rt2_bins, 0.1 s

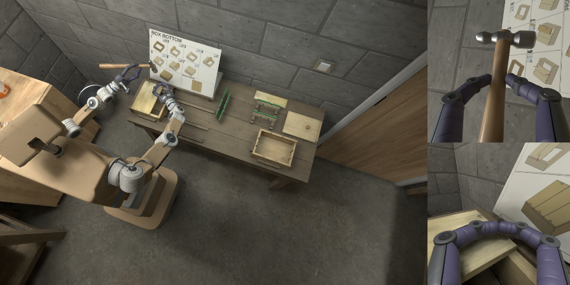R 623 -44 83, 59 81 -3, 81 -59 0, 0, tips 0 -6 130, 0 6 131. L 593 12 268, 83 -51 23, 17 -16 -97, 15, tips 0 16 145, 0 -16 146. Base. Camera -14 -662 1385, 29 12 -95, 35 -94 -1

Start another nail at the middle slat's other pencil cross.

0 127 129 129 128 128 128 255 128 128 128 128 128 128 128 128 128 128 128 128 254 128 128 128 128 128 128 128 128 128
